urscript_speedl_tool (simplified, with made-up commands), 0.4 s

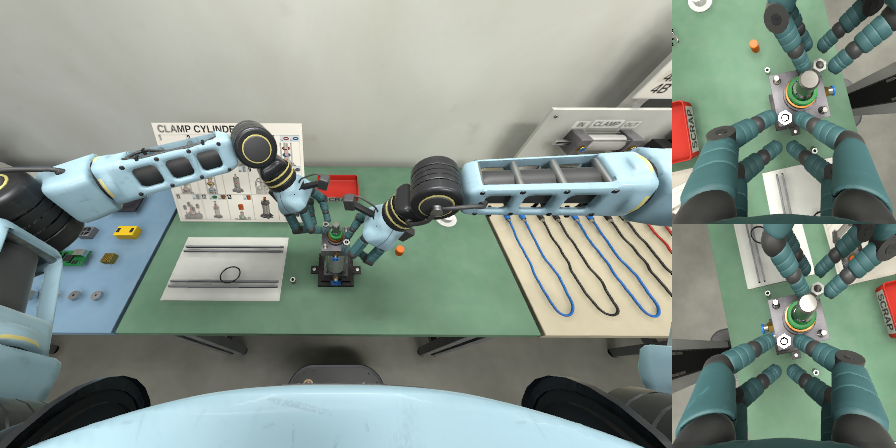R 41 430 251, -44 89 10, 23 0 97, 18, tips 19 -17 130, 19 17 131, -19 11 129, -19 -11 129. L -41 432 308, 44 89 -11, -23 -1 -97, 16, tips 18 17 130, 19 -15 131, -19 -9 128, -19 11 128. Base. Head 0 54. Camera 623, 0 81 58, 100 0 0

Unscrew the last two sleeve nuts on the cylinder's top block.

right: speedl(in_tool([0.001, -0.008, 0.002, -0.21, -0.01, 0.42]), a=5)
right: rq_move(205)
right: set_thumb([0.000, -0.003, 0.001])
right: set_index([0.000, 0.003, 0.000])
right: set_middle([0.000, 0.012, 0.003])
right: set_ring([0.000, -0.015, 0.004])
left: speedl(in_tool([0.001, -0.008, 0.002, -0.22, 0.00, 0.43]), a=5)
left: rq_move(204)
left: set_thumb([0.000, 0.003, 0.003])
left: set_index([0.000, -0.007, 0.000])
left: set_middle([0.000, -0.016, 0.004])
left: set_ring([0.000, 0.014, 0.004])
set_base([0.000, 0.000, 0.000])
set_head([0.00, 0.00])
